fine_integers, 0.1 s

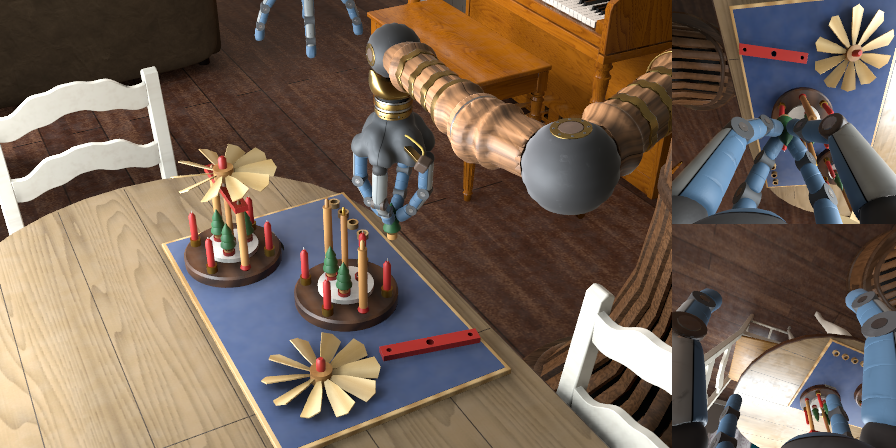R 685 -493 310, 0 0 -100, 0 100 0, 195, tips 0 -110 179, 109 0 179, 0 109 179, -109 0 179. L 576 150 244, 0 0 -100, 47 88 0, 15, tips 0 18 178, 16 0 179, -1 -16 179, -18 0 179. Camera 734 1381 1055, -4 -83 -56, -100 7 -3
68454,-49274,30988,3,-31394,6,19540,0,-10961,17892,10938,2,17899,0,10939,17899,-10940,2,17898,57622,14979,24368,7564,30489,72,1463,0,1846,17818,1571,30,17874,-52,-1578,17889,-1848,40,17853

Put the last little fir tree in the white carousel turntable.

68457,-49292,30973,3,-31407,4,19540,0,-10956,17894,10936,2,17900,0,10935,17900,-10936,2,17900,60066,11484,26905,7097,30564,-46,49,0,1296,17568,770,29,17473,47,-777,17489,-997,39,17403
